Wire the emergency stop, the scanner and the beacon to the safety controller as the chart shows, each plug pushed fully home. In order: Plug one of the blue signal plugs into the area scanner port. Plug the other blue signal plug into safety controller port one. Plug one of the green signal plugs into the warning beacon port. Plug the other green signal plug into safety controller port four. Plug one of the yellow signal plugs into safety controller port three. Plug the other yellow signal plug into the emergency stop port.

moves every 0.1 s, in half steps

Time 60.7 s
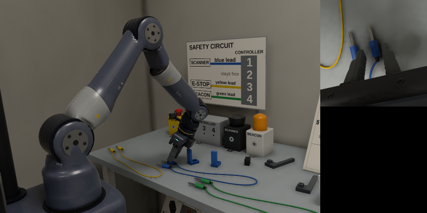C512 R505607514459588525552501585030e488488467

R492528503
R496516500
R498508498
hold
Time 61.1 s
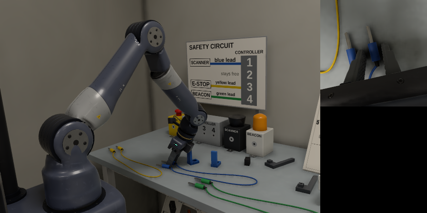C512 R504610515459588525552500585030e489490469

hold
R502498498500500500470
R502496500
hold
hold
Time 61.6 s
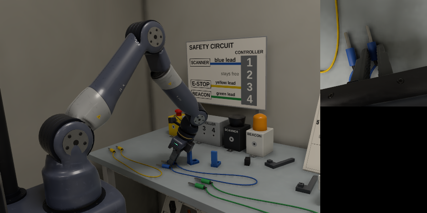C512 R505610515459588525552500585014e489490469

hold
hold
hold
R502484498500508500500
R504470500500518500500
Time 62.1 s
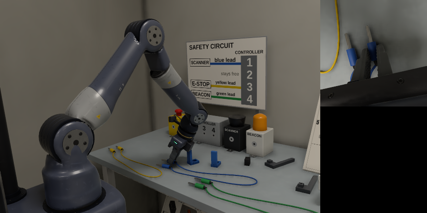C512 R505608515460588526556500583014e488489469

R506462501500526500500
R508464503500532500500
R513464505500536500500
R514464502500536500500
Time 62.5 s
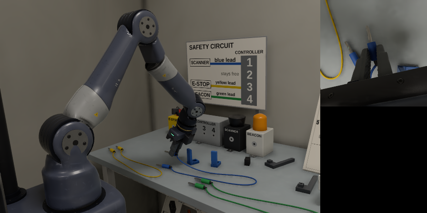C512 R507600516468588535574501567014e484483464

R517464504500536500500
R519466504500536498500
R523466503502538498500
R525468503502536500500
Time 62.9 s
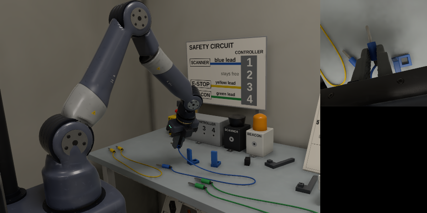C512 R511594517478588542588500547014e480478460

R527472503500536500500
R529474505500536500500
R529474505500536500500
R533474504500536500500
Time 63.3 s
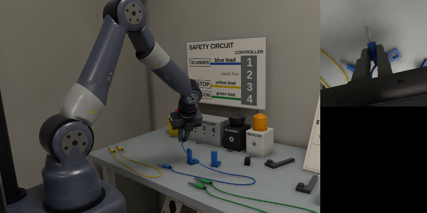C512 R518587518491588547598500518014e476475457

R535478504500536498500
R537480504500538498500
R535482504500536500500
R537484504500536500500
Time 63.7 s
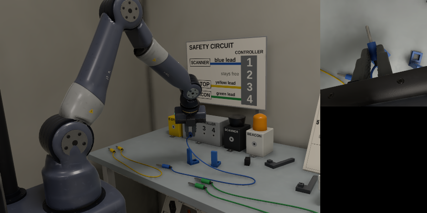C512 R525584519503588548600500494014e474473455

R539486504500536500500
R539488504500538498500
R540490501500538498500
R540490501500536498500
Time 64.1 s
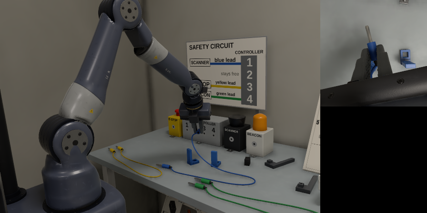C512 R535581520518588545593499464014e474473456

R540492501500536500500
R538494502500538500500
R538494502500538500500
R538496502500536498500
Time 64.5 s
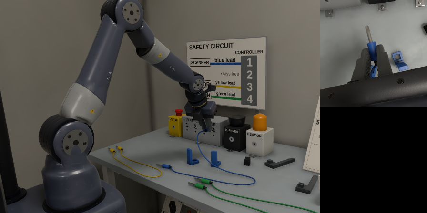C512 R544580521530588538580499440014e475474458

R536498502500532498500
R530498501502526500500
R526498501502518500500
R522498499500510500500
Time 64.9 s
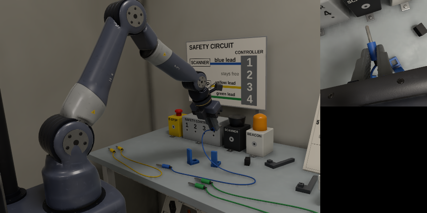C512 R550580521536587533568499427014e476476460

R514500498
hold
hold
hold
R507514511
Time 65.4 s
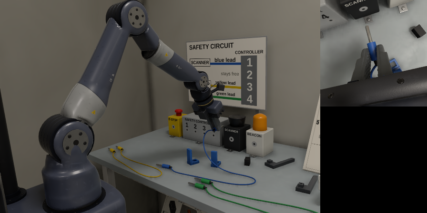C512 R551580521536587532568499426014e477477461

R517534524
R526552533
R530556535500498500500
R528554533
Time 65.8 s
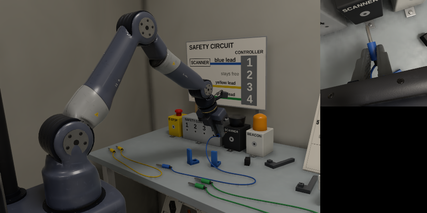C512 R557590528535588532568499427014e485485467

R521546526
R514534518
R509522511
R504510504
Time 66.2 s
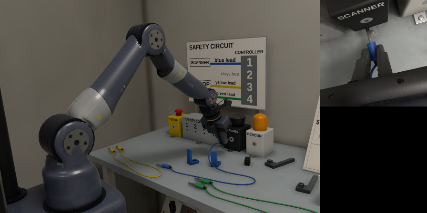C512 R560598532535588532568499427014e489492472

hold
hold
hold
R502498500500500502500
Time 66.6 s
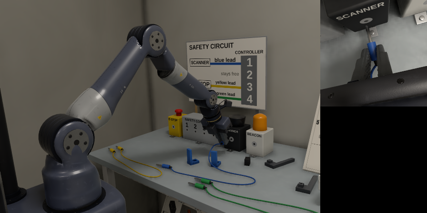C512 R561599533535588532568499427014e490493472

R504496502
R509496505500502502500
R511498509
R516500512
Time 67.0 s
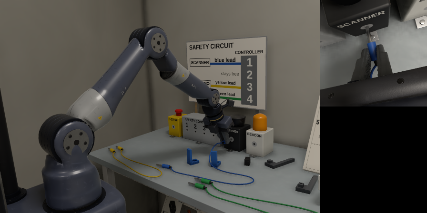C512 R563598534535588532568500427014e491494473

R518500516
R520498518
R522498520
R522498520
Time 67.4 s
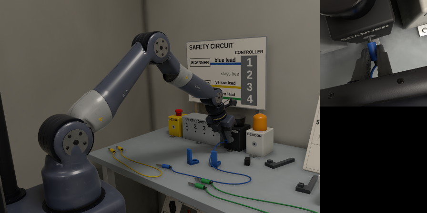C512 R566599537533589531568500427014e493498475

R525496521
R520496518
hold
hold
R504496502
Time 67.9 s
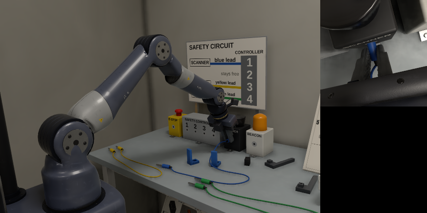C512 R568599539533589531568500427014e494500476

R500496498
R498496496
hold
hold
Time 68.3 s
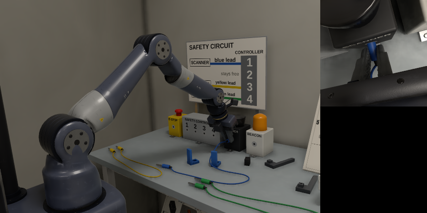C512 R568599539534588532568500427014e493499475

R498496498500500500517
hold
hold
hold
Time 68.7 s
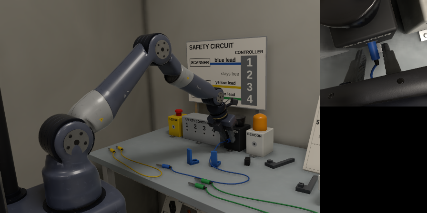C512 R568599539534588532568500427031e493499475

hold
hold
R491482493502494498500
R482464486502486498500
R476458481502476500500
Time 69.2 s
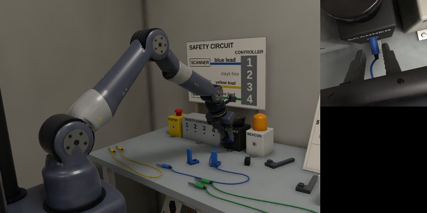C512 R566595538534588534571500430031e492496473

R469464479502468500500
R465468478502464498500
R461474476502464498500
R459480475502462500500
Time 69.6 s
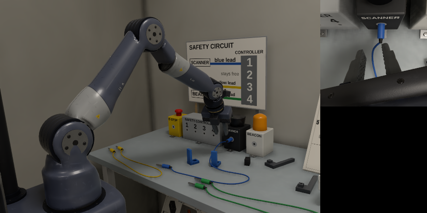C512 R558588533524587543588500453031e489488467

R457482473502462500500
R456486471502464500500
R455488473502464500500
R454490471502462500500
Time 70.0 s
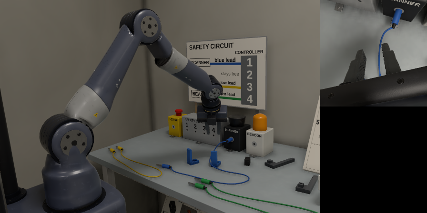C512 R548585527511586549598499479031e486483462

R454494471502462500500
R454496471502464500500
R452498471502464502500
R452500471502462502500
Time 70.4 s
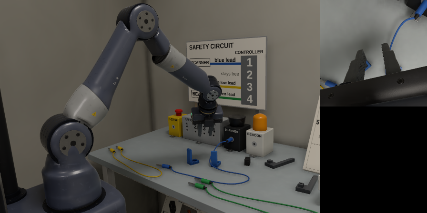C512 R538585521497586551600500506031e485480458

R452502471502462500500
R452504469502464500500
R452506471502464502500
R452508471502462502500
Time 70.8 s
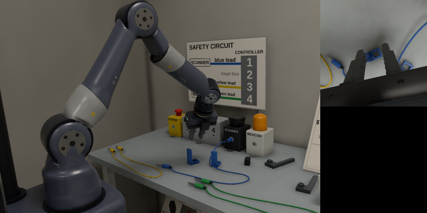C512 R528586515483585550594499533031e484479455

R452510471502462502500
R454510471502464502500
R456512471500464500500
R454516471500464500500
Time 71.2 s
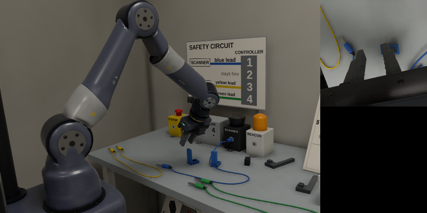C512 R520589510471584545583499555031e485479455

R455520473502464502500
R457522475502464502500
R459524477502464502500
R466524482500468502500
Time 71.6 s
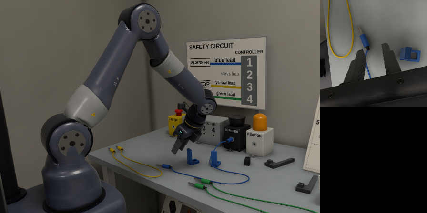C512 R509595504458583535563499577031e486480456

R470524485500474502500
R479520488500482500500
R485516492500490500500
R492510497
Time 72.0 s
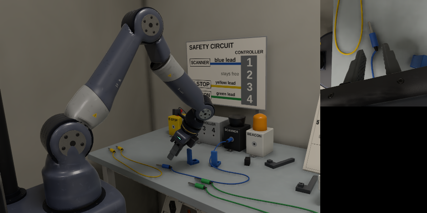C512 R505599502454583530554499584031e488483458

hold
hold
R500498498
R496502500
R485516508502498498500
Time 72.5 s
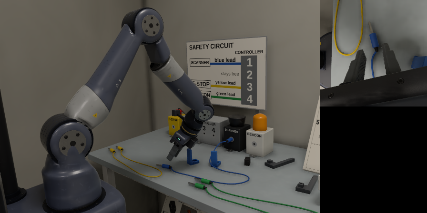C512 R505599503454583530554499584031e488483459

R472532517504498496500
R472540517
R477538513502500498500
R489528505
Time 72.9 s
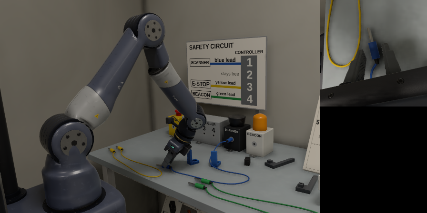C512 R499608506455584531553497585031e489486463

R494518501502500500500
hold
R500502498
hold
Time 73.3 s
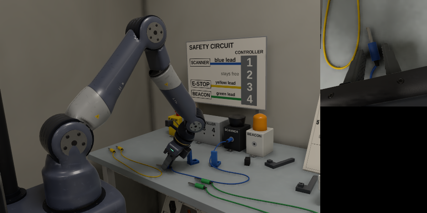C512 R499610506455584532553496585031e490487464

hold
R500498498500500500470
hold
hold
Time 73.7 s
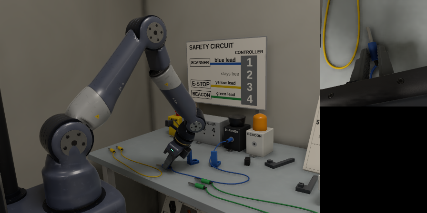C512 R499610506455584532553496585015e490487464

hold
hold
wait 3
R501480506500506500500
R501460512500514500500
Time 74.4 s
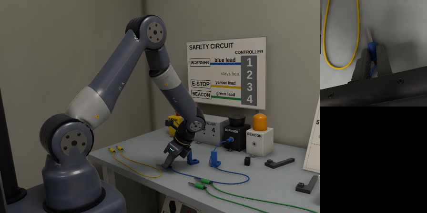C512 R499609507455584532553496584013e489487464

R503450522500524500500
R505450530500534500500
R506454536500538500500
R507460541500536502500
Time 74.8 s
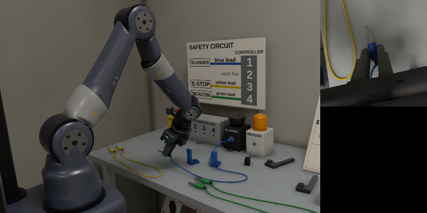C512 R501598513464584541572496569015e482479461

R509464545500536502500
R510468549500538500500
R508472549500538500500
R510474551500538500500
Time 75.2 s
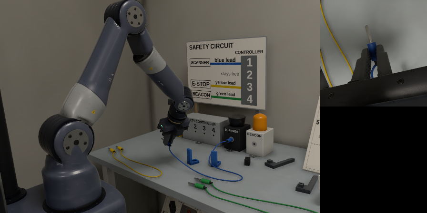C512 R502591524476584550588497547013e476476461

R512478553500536500500
R512482555500536500500
R510486553500536500500
R510486553502538500500
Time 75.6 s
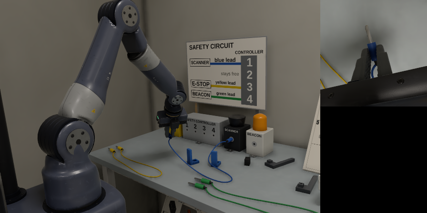C512 R505587536490584554598498521013e471475464

R512488555502538500500
R512492555500536500500
R512496553500536500500
R512498553500538500500
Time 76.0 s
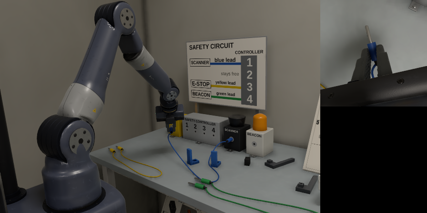C512 R508586548506583555600498493013e468476469

R514502553500538500500
R514502553500538500500
R514504551502538502500
R514508551502538502500
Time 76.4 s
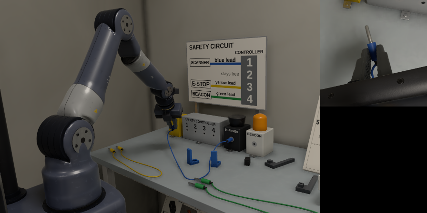C512 R511586560520583551594499466013e466480477

R514512551500538500500
R516516549500538500500
R517520544502538500500
R517524540502538500500
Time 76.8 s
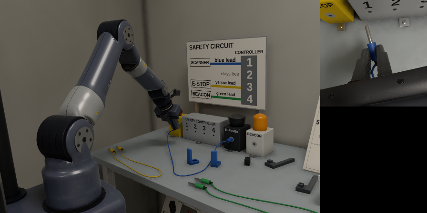C512 R514590571533583544581499442013e465488486

R516526532502534500500
R515526522502528500500
R512526515502516500500
R509522511
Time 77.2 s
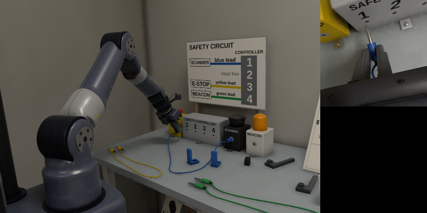C512 R517596577541583538568500427013e465496494

R507512505
R502504500
hold
hold
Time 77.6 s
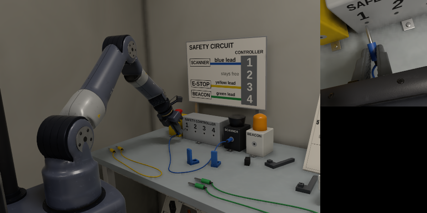C512 R518599578541583538568500427013e466498495

R497494492493502507500
R495492491486502516500
R497494494482500520500
R502498498484500520500
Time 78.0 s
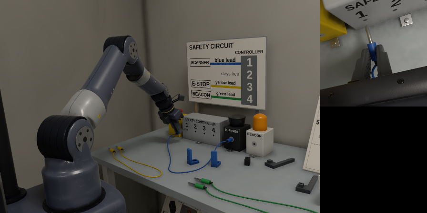C512 R518598577533589530567500426013e467499495

R502500500488500516500
R502498500491500509500
R502498498495500505500
hold
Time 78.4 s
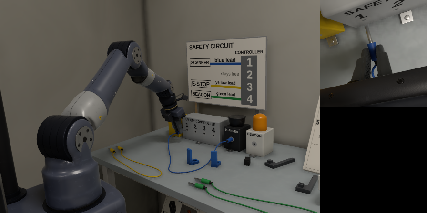C512 R518598578526594523567500426013e469503497

hold
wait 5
R502498500
R504500502502498500500
R506500503
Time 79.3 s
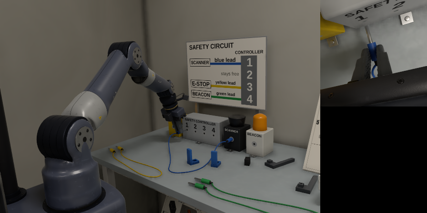C512 R518598578526594523567500426013e470503497

R509498505
R509498507
R509498505
R504496502
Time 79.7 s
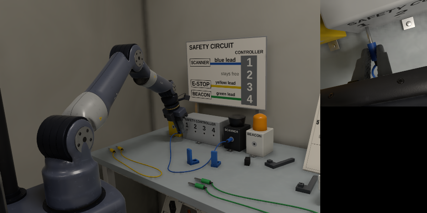C512 R520598580526594524568500427013e471506498

hold
R502498498500500500500
hold
hold
R506498503
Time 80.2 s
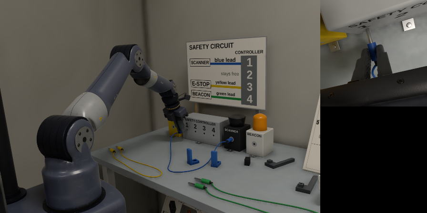C512 R521598580525594524568500427013e471506498

R513498509
R518498514
R522498518
R522498520
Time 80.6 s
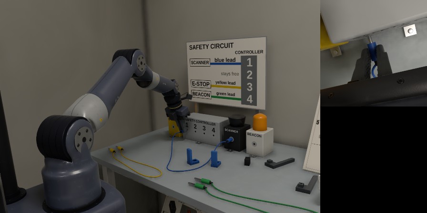C512 R523598582525594523568500427013e473511500

R522496520
R520496516
hold
hold
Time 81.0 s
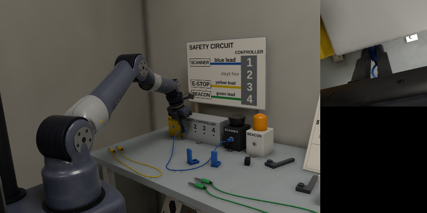C512 R525598584524594522568500427013e474514501

R504496502
R500496498
R500496496
hold
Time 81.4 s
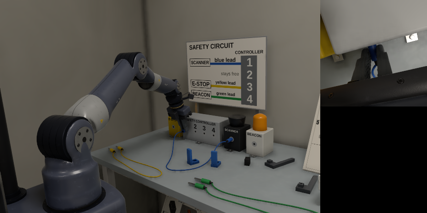C512 R525598584525594524568500427013e474512500

hold
R500496496500500500517
hold
hold
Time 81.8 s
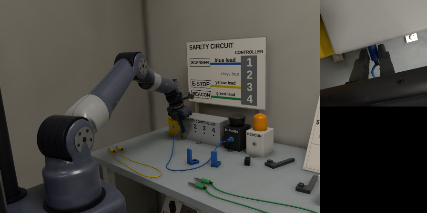C512 R525598584525594524568500427023e474512500

R500498498
hold
hold
hold
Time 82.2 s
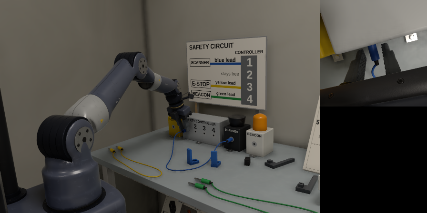C512 R525598584525594524568500427030e473512500

R498478480500498500500
R495458460502494500500
R499452438504482498500
R503462421504470498500
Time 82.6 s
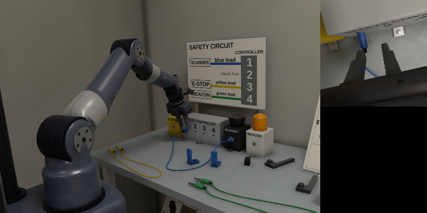C512 R525592577524593527573500432030e473501494

R508472414504464498500
R510478410504464498500
R510484410504464498500
R512486410504464498500
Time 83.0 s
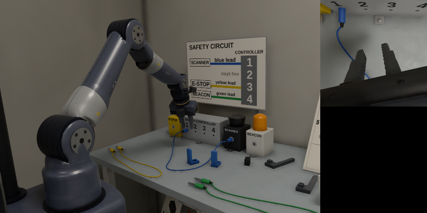C512 R527587556517592536590500456030e474487480

R512490410504466498500
R511492408504464498500
R509494408504464500500
R511496408504464500500
